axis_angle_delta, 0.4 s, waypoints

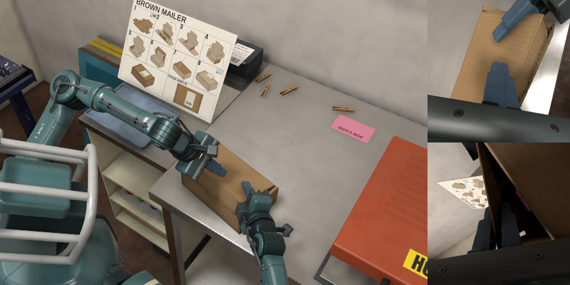R 474 -173 103, 60 76 -25, -39 0 -92, 8. L 441 -115 159, 46 -40 -79, -88 -8 -47, 0. Base. Camera -92 -545 1041, 51 43 -75, 64 -76 0

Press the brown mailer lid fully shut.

right position: -0.2 0.1 -0.6; rotation: -0.12 0.93 0.36 1.7; gripper: 0.4
left position: 1.5 1.5 -1.7; rotation: 0.95 -0.21 0.25 5.4
base: 0.0 0.0 0.0
